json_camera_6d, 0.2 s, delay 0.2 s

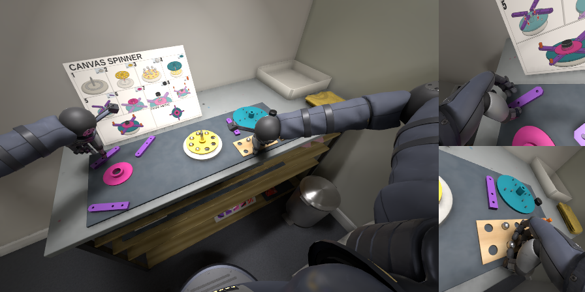R 146 9 666, 0 68 73, 25 -71 66, 11, tips 18 28 106, 18 66 108, 6 43 74, -10 40 66, -21 39 60. L -438 24 600, 0 68 74, 88 36 -33, 32, tips 15 -23 125, 24 -70 126, 6 -70 125, -10 -40 66, -21 -39 59. Base. Camera 1359, 0 -68 -74
{"right": {"position": [0.146, 0.009, 0.666], "rotation": [-0.968, -0.183, 0.172, 0.251, -0.711, 0.657], "gripper": 0.011, "thumb": [0.018, 0.028, 0.106], "index": [0.018, 0.066, 0.108], "middle": [0.006, 0.043, 0.074], "ring": [-0.010, 0.040, 0.066], "little": [-0.021, 0.039, 0.060]}, "left": {"position": [-0.438, 0.024, 0.600], "rotation": [0.483, -0.645, 0.592, 0.876, 0.357, -0.326], "gripper": 0.032, "thumb": [0.015, -0.023, 0.125], "index": [0.024, -0.070, 0.126], "middle": [0.006, -0.070, 0.125], "ring": [-0.010, -0.040, 0.066], "little": [-0.021, -0.039, 0.059]}, "base": [0.000, 0.000, 0.000]}

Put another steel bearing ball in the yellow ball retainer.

{"right": {"position": [0.146, 0.009, 0.667], "rotation": [-0.968, -0.183, 0.173, 0.252, -0.711, 0.657], "gripper": 0.004, "thumb": [0.018, 0.033, 0.106], "index": [0.018, 0.061, 0.108], "middle": [0.006, 0.043, 0.074], "ring": [-0.010, 0.040, 0.066], "little": [-0.021, 0.039, 0.060]}, "left": {"position": [-0.438, 0.024, 0.600], "rotation": [0.483, -0.645, 0.592, 0.876, 0.356, -0.326], "gripper": 0.032, "thumb": [0.015, -0.022, 0.125], "index": [0.024, -0.070, 0.126], "middle": [0.006, -0.070, 0.125], "ring": [-0.010, -0.040, 0.066], "little": [-0.021, -0.039, 0.059]}, "base": [0.000, 0.000, 0.000]}
